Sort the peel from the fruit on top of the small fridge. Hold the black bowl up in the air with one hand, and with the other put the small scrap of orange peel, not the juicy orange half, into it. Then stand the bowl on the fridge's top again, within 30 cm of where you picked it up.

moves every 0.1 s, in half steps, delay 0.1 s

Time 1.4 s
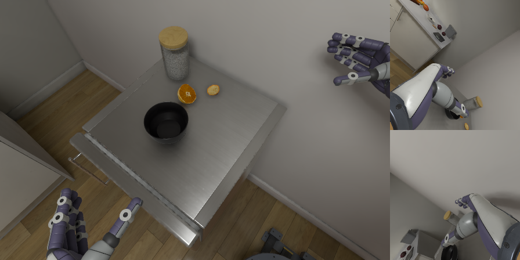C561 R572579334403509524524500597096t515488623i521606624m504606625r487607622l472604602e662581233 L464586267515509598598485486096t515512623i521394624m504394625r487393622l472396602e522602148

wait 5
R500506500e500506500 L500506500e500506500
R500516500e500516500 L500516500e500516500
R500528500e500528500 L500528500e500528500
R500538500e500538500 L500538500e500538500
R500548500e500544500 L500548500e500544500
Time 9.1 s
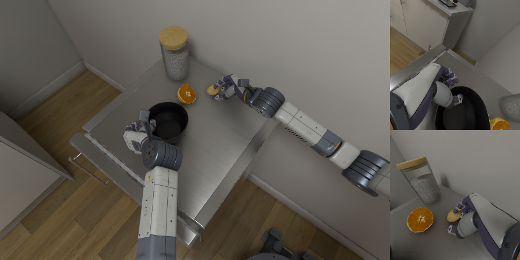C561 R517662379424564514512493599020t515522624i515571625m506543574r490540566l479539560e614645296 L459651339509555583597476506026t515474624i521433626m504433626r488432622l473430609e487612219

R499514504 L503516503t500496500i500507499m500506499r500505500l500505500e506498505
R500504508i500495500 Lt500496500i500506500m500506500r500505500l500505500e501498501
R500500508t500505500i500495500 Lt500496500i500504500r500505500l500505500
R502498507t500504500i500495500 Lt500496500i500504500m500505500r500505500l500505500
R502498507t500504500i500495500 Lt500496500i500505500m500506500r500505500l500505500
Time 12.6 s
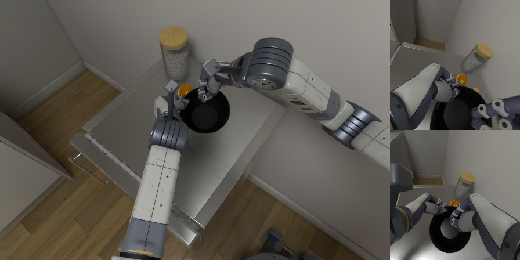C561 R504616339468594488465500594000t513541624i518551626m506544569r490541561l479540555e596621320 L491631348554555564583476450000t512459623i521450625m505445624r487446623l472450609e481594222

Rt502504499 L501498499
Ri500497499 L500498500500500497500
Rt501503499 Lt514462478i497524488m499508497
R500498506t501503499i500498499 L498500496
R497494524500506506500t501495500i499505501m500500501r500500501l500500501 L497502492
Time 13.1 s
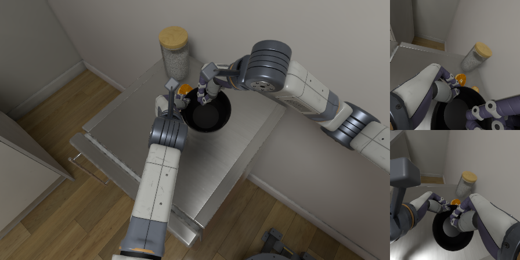C561 R504616338468594487464500593000t513541624i518551626m506544569r490541561l479540555e596621319 L492630348555555563583476449000t512460623i521450626m504445624r487447623l472450609e481594222

R499494548502514513500t501485500i498516501m500500504r500499503l500500503 L494506486499500499500
R511506570502522521500t501480500i498521500m500500506r500499505l500499504 L491508483t514461477m501506497
R531524581502526527500i498517499 L488510481
R554540583502530530500l500500502 L489510479
R568554577502532530500t500497500i499503500 L491510480
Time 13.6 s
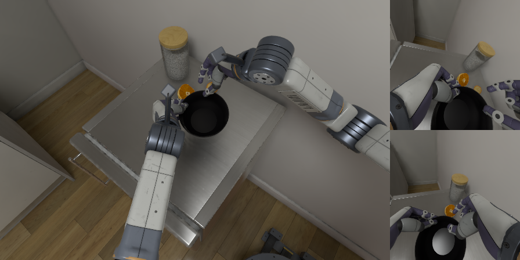C561 R506618352454588494478496598020t514522624i516571626m506544574r490540566l478539559e601624318 L490632345555555563583476449000t513460624i522450626m504446624r487447623l472450609e479595219

R576566571502532530500e598542460 L491510480t515461477i497524487
R577574567502532530500t501501500i500499500 L491510480
R576580563502530530500l501500500 L489510479
R570582557502530530500 L491508480
R558586552502528527500t500501501i499499500 L488508481
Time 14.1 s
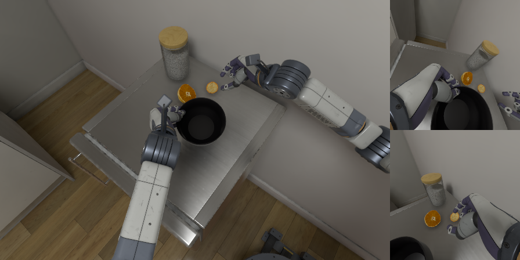C561 R523634369434574509505492600022t515522624i516572626m506544575r490540566l479539560e621633309 L487635341555555563583476449000t513460624i521450626m504446624r487447623l472450609e475597215

R541580544504524523500 L490508482e487500485
R522564532502516516500 L491508483t516461477r502511495e488500486
R506542520500510508500 L493506488e491500489
R499520510 Le496498493
hold
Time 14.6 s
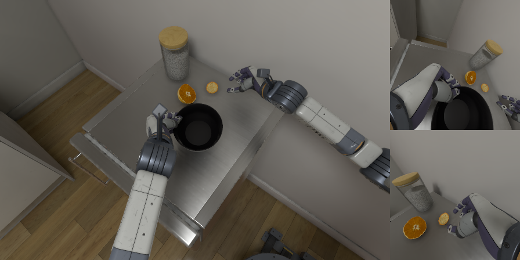C561 R530649378426564520521493598021t515522625i515572626m506544575r490540566l479539560e625643296 L485637337555555563583475449000t513460624i521450626m504446624r488448623l472450609e472598211

hold
R501500499
hold
R486504503
R468512508
R447528516
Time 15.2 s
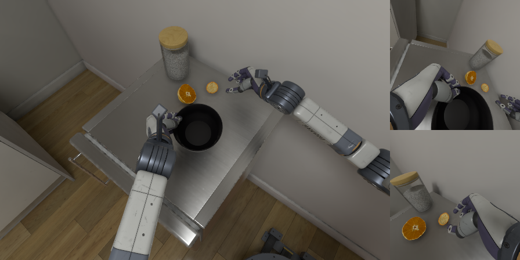C561 R529650379426564520521493598021t515522625i515572626m506544575r490540566l479539560e624643296 L485637337555555563583476449000t513460624i521450626m504446624r488448622l472450609e472598211

R434544521
R438556519
R455554513e453508497
R478546506e474506495
R489532503t500503500i500496500e486504495
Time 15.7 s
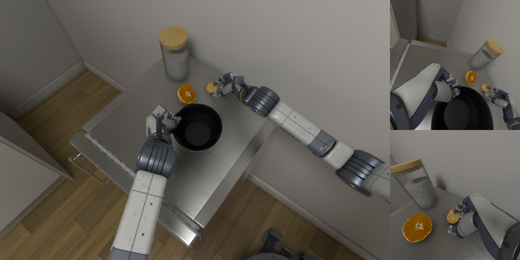C561 R515662383426564520521493598021t515522625i515572626m506544575r490540566l479539560e610645297 L485637337555555563583475449000t513460624i521450626m504446624r488448623l472450609e472598211

R496520502t500506500i500493500e493502496 Li497525486r501510494
R499508504
R502504507t499506500i500493500
R503502508t499505500i501493500
R503502508t499505500i501493500
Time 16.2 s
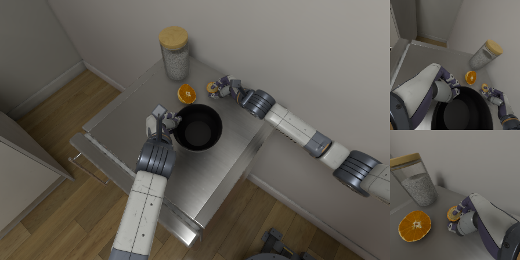C561 R515664384426564521521493598010t516529625i515564626m507544575r490540566l479539560e609645297 L485637337555555563583476449000t513460624i521450625m504446624r487448622l472450609e472598211

R503502508t499506500i501493500
Rt499501499i501493499
R502502504i501492499
Rt499505499
R500500500t500512497i501491497m500500499r500500499l500500499
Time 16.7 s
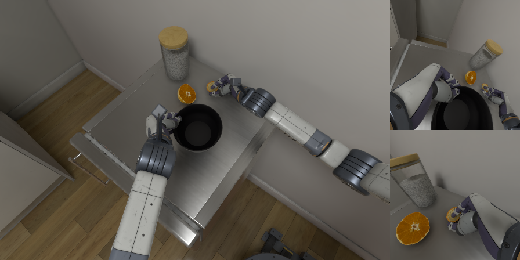C561 R515664385426564521521493597006t516529625i516556626m506544575r490540566l479539560e609645297 L485637337555555563583476449000t513460624i521450625m504446624r487448622l472450609e472598211

R500498500t500517496i502489495m500500497r500500497l500500497
Rt500517495i502487494
R500498500t500512497i501490496m500500497r500500497
Rt500512496i502488495m500500497r500500497l501501498 Li497526485r502509496
Rt501513495i503486494m500500497l501501498
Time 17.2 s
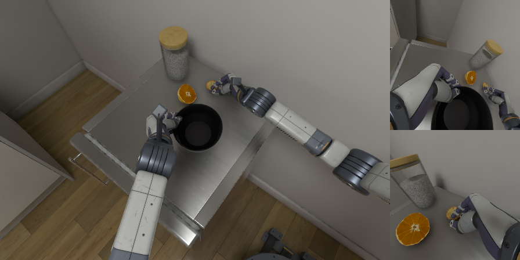C561 R515664385426564521521493597000t516537624i516555625m507544571r490540563l479539557e609645298 L485637337555555563583476449000t513460624i521450625m504446624r487448622l472450609e472598211

Rt500511496i502487495m500500497r500500497l501501498
Rt500512496i502486494m500500497r500500497l500500498
R499494499t500512496i502485494m500500497l500500498
R500476497501496496500m500500497r500501497l500500498 L500498500
R498446493500492492500t500511496m500500497l500501498 L503496503
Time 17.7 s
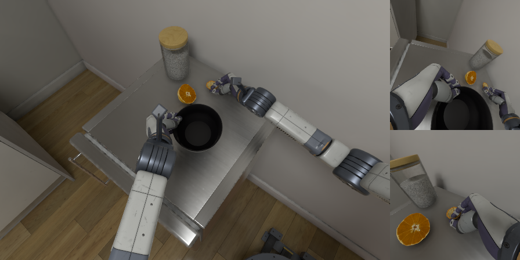C561 R515663385426564521521493598000t516539623i517555626m507544566r491540559l479540553e609645298 L485637337555555563583476449000t513460624i521450625m504446624r487448622l472450609e472598211

R494412480501484484500t499505498i501490496m500500497 L506492505
R487394464499476480500t498502499i500493497m500501498r499501499e523450557 L507488510
R484388450499472475500t499503499i501493497r499502499 L507486512
R483392443499472475500t499506498i501492497 L509486514
R479394434499472475500t500509497i502491497l500501499 L510486515
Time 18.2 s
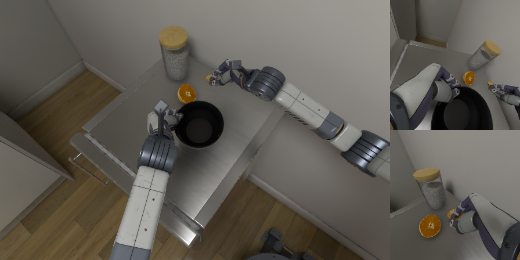C561 R513642378434575510504491599000t516538623i517553625m507545563r490542556l479541552e613636307 L486636339555555563583475449000t513460624i521450625m504446624r487448622l472450609e474597213

R476400429498470476500t500510496i501490496 L509484514
R475406419496470475500t500512496i502488496 L510484515
R473416412498470473500t500512496i502487495 L510484515499498499500
R470428403499470475500 L509486517
R470444398499470475500t500512496i502486494 L510486515
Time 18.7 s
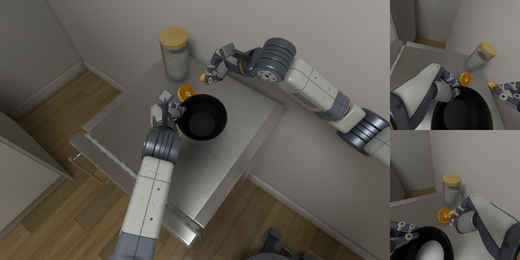C561 R508621359451587495480494598000t516539623i516553625m507545563r490543556l478542551e607625317 L489633343555555563583475450000t513460624i521450625m504446624r486448622l472450609e476595217

R473470400498474476500e452474516 L507490512
R476490409498478479500 L507492510
R482508431500484486500 L506496508501500499500
R489512454500490492500i502487495m500500499
Rt500510496i502489496
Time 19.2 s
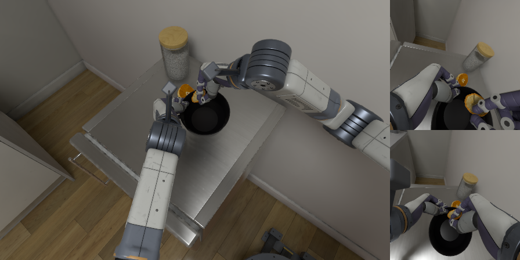C561 R503617338467594488462499592000t516539623i516553625m507545563r490543556l478542551e597621320 L490631346555555564583475450000t513460624i521450625m504446624r487448622l472450609e479594220

R500502492499498499500t499506498i501494498r500501499 Lt516461477i497527485r503510495
Rt499504499i501495498m500500501r500501500 L501498499
Rr500500501l500499501
R500500500
R500512497504498501500t500505498
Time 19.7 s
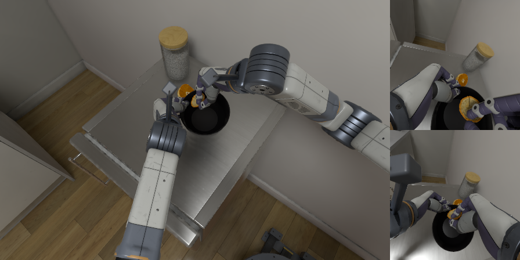C561 R503617336469594487460500592000t516538624i516554625m507545563r490543556l478542551e596621320 L490631346554555564583476450000t513460624i521450626m504446624r488447622l472450609e479594220

R503530491511498502500
R505554489520496502500
R505570489526494502500 Lr500509495
R504576493521494504500
R501568499 L500498500
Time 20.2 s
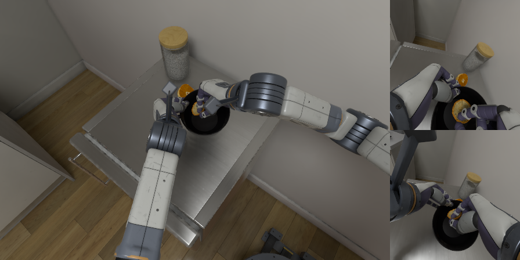C561 R504628335468595498457487590000t516539623i516554625m507545563r490543557l478541552e602625317 L490631346555555564583476450000t513460624i521450626m504446624r488447622l472450609e479594220

R500552503504500501500
R500536506m500499501
R500522503t500502499i500498499m500500501
Rt500499500i500501500m500501500
Rt500497500i500503500m500501499
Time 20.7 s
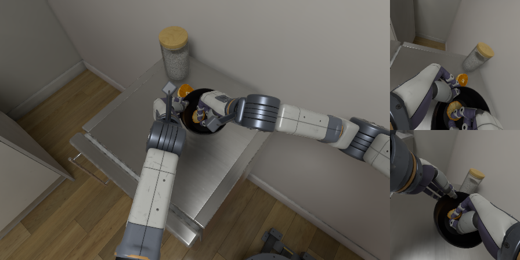C561 R504638335467594501457484589000t516538623i516554625m507545564r490543557l478541552e607630314 L490631346554555564583476450000t513460624i521450626m504446624r487448622l472450609e479594220

Rt500495500i500504500m500500499
Rt500489501i499511500m500500502r500499502l501499502
Rt500492501m500497505r500498504l501498503 Li497528484m500505498
Rt499495501m500499504r500497504l501497503
Rt499498500m500499507r500499506l500499505
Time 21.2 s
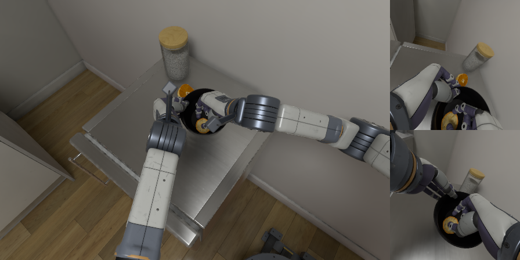C561 R504638335467594501457484589011t516528624i515566625m507543568r490541560l479539555e608630314 L490631346554555564583476450000t513460624i521450626m504446624r487448622l472450609e479594220

R500494500
R501474501m499500505
R500450508r500500502l501500502e488476519
R502424524499500501500m500500502
R504416539496502504500m500500501 L500504497
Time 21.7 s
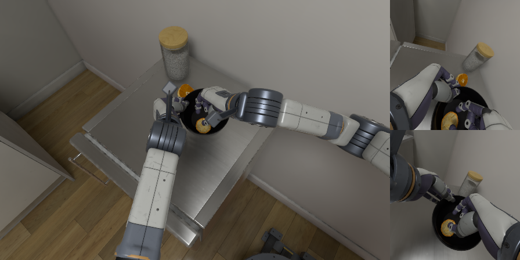C561 R504632336467594501457484589013t515527624i515567625m506544573r490540565l479539559e606628315 L490631346554555564583476450000t513460624i521450626m504446624r487448622l472450609e479594220

R509426552489508515500 L498522490499500499500
R509444558482512525500t500491500i500509500 L495546485496500499500
R509462563477514530500t500479500i500521500 L492572479489498498500e503524494
R509472566477516530500t500476500i499524500 L492582479486498498500e507524498
R511478570478516529500t500482500 L495574482487500499500e509520503
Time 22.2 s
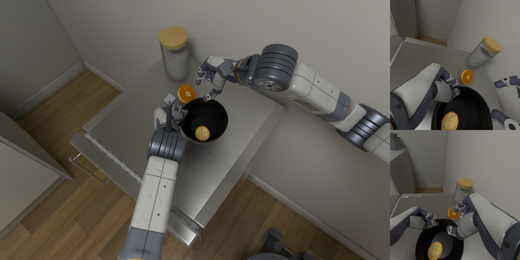C561 R505617351450586492468490594038t515511624i515584626m506544574r490540566l479539559e607623319 L489643343554558561583473452000t513460624i521450626m504446624r487447622l472450609e480599219

R511484576480516530500i500507500 L497558489491500497500
R511488579481514529500 L498538493
R511494576484512523500 L501530496499500499500t512473488i498519491m500504499r502506497
R506496561488508516500 L501516499t503494498i499505498m500501500r500501500
R504498542493506510500 Lt499502500i500499500m500498500r499497501l500498500
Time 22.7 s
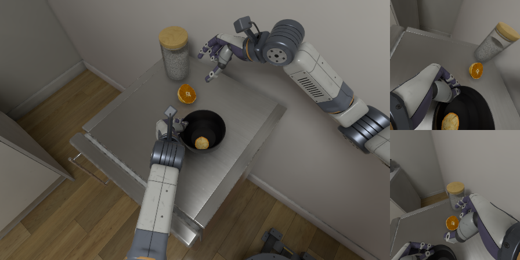C561 R507614368432572486479499598051t515502624i515591626m506544574r490540566l479539559e607624318 L489652341555559559583471452000t514461624i521449626m504446624r488449621l472450609e482602219

R502500521 Lt499504500i500496500m500495500r499494501l500496500
Lt500506500i500493500m500492501r499489500l500492500
Lt501519499i500479499m500482501r500485500l500478500
Lt501532498i500470499m500472501r500474500l499473501
Lt501527499i500476500m500478501r501478501l500478501
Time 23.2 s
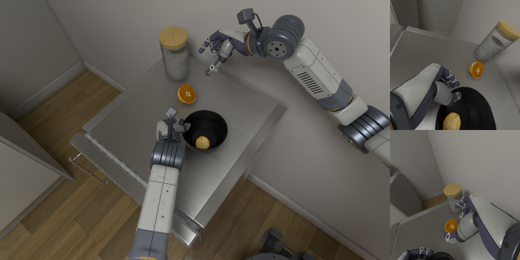C561 R507613371431571486480500598051t515502624i515591626m506544574r490540566l479539559e607624318 L489653341555560559583470453035t514479624i521430625m504428625r486432622l471430610e482603219

Lt500513500i500486500r501484500l500484499
Lt500500501m500497500r501493500l501492499
L500494500l501495499
L496482502501498501500
L487462499
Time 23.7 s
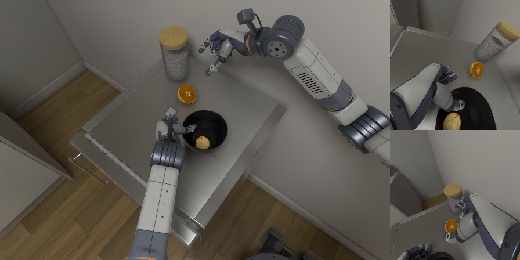C561 R507613371431571486480500598051t515502624i515591626m506544574r490540566l479539559e607624318 L489653341555560559583470453060t515491625i521416626m504416625r487415622l472414609e482603219

L478440491504500501500
L468422478507502501500
L458418463510500501500e442466451
L452426452510500501500
L449440449
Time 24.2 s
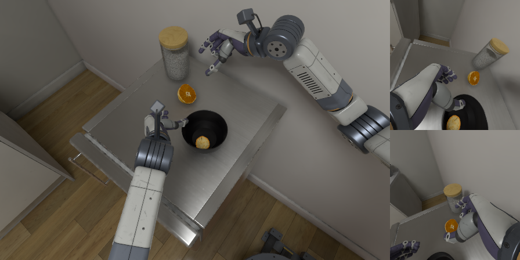C561 R507613371431571486480500598051t515502624i515591626m506544574r490540566l479539559e607624318 L482637337553557562584474452060t515491625i521416626m504416625r487415622l472414609e474597213

L453456453506502500500
R499500501 L464472466
L477486478
L488494489
hold
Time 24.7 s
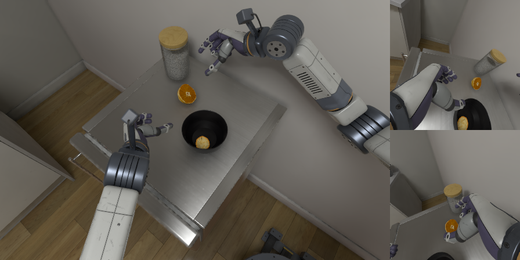C561 R507613371431571486480500598051t515502624i515591626m506544574r490540566l479539559e607624318 L473629328554555564583476451060t515491625i521416626m504416625r487415622l472414609e465594202

L500500500
hold
hold
hold
hold
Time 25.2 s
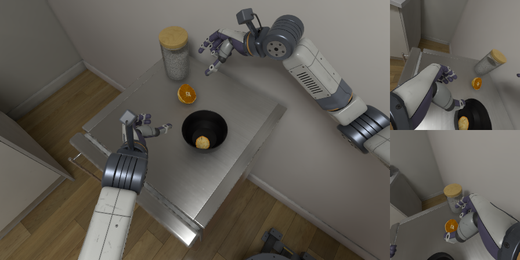C561 R507613371431571486480500598051t515502624i515591626m506544574r490540566l479539559e607624318 L473629328554555564583476450060t515491625i521416626m504416625r487415622l472414609e464594202

hold
hold
hold
hold
hold
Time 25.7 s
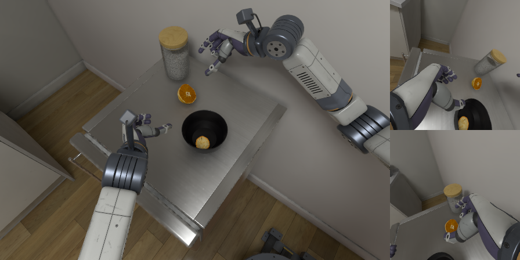C561 R507613371431571486480500598051t515502624i515591626m506544574r490540566l479539559e607624318 L473629328554555564583476450060t515491625i521416626m504416625r487415622l472414609e464594202

done
